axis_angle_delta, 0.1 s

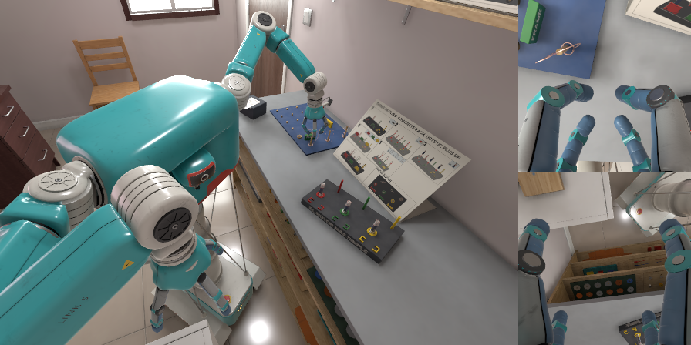R 339 -247 324, 0 0 -100, 0 100 0, 126, tips 0 -73 123, 72 0 123, 0 72 123, -72 0 123. L 259 554 141, 16 2 -99, 91 39 16, 34, tips 0 24 123, 24 0 123, 0 -23 123, -24 0 123. Base. Camera 516 -326 745, -37 61 -70, 85 53 2

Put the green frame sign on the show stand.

right position: 0.0 0.0 0.0; rotation: -0.16 0.99 -0.02 0.1; index: 0.0 0.0 0.0
left position: -2.3 3.7 0.0; rotation: 0.20 -0.17 -0.96 9.3; gripper: 3.4; thumb: 0.0 0.0 0.0; index: 0.0 0.0 0.0; middle: 0.0 0.0 0.0; ring: 0.0 0.0 0.0
base: 0.0 0.0 0.0
